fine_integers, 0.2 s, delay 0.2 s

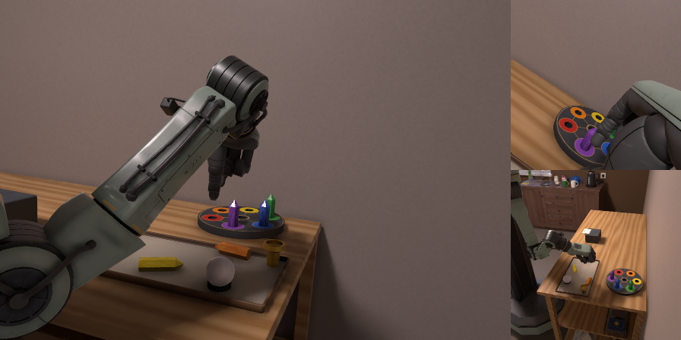R 655 -22 947, 17 29 -94, 87 40 28, 17, tips 20 31 149, 20 81 150, 8 53 89, -13 49 79. Base. Camera 104 -469 1098, 82 54 -16, 56 -83 7
65502,-2224,94667,-16230,-26188,-5359,1709,1965,3084,14868,2005,8149,15009,781,5257,8938,-1319,4870,7921,0,0,0

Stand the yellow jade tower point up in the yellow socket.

59803,-1611,92997,-14507,-28912,-1930,1666,1924,3068,14864,1980,8120,15004,782,5246,8895,-1298,4847,7901,-22,0,-1
